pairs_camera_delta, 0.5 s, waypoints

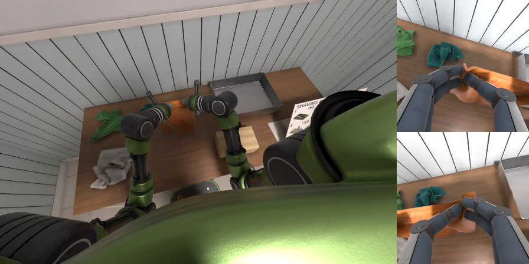R -32 -152 675, -22 -30 93, 97 -14 18, 0, tips 0 -10 143, 12 6 144, -12 7 143. L -172 -112 656, -22 -30 93, 91 -40 8, 0, tips 0 9 142, 12 -8 144, -12 -8 144. Base. Camera 835, 0 -43 -90

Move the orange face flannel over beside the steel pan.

R: position x=+75 y=-8 z=+52 rotation rx=-3.0 ry=+0.9 rz=-0.1 thumb thumb_x=+0 thumb_y=+15 thumb_z=-7 index index_x=+0 index_y=-9 index_z=-5 middle middle_x=+0 middle_y=-9 middle_z=-4 | L: position x=+74 y=-8 z=+53 rotation rx=+0.0 ry=+0.1 rz=+0.0 thumb thumb_x=+0 thumb_y=-13 thumb_z=-6 index index_x=+0 index_y=+10 index_z=-4 middle middle_x=+0 middle_y=+9 middle_z=-4 | base forward=+0 left=+0 turn_left=+0.0
